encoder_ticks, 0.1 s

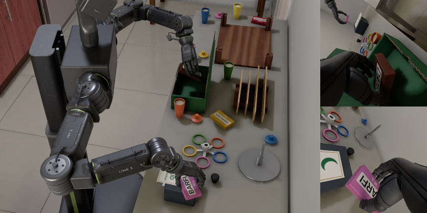R joints 109 107 -104 124 81 -59 -6, 395 -439 155, 6 -17 -98, 93 36 -1, 49, tips 13 9 105, 18 70 106, 3 70 106, -11 67 102, -23 66 92. L joints 49 70 -48 121 98 -62 -61, 440 204 128, 35 -3 -94, 10 99 1, 45, tips 13 -11 104, 18 -72 105, 3 -64 104, -10 -62 102, -23 -65 92. Torso joints 709. Base. Camera 305 -1253 1257, 0 73 -68, 100 0 0
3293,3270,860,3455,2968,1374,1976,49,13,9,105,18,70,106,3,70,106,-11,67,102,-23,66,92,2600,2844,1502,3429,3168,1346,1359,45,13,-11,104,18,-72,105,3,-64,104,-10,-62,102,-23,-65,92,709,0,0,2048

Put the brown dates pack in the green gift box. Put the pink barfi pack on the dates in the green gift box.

3293,3273,861,3457,2970,1373,1974,34,12,21,104,18,65,106,3,66,105,-11,66,102,-23,67,92,2624,2774,1492,3400,3168,1303,1331,30,14,-22,103,17,-62,104,3,-63,104,-10,-62,102,-23,-65,92,709,0,0,2048
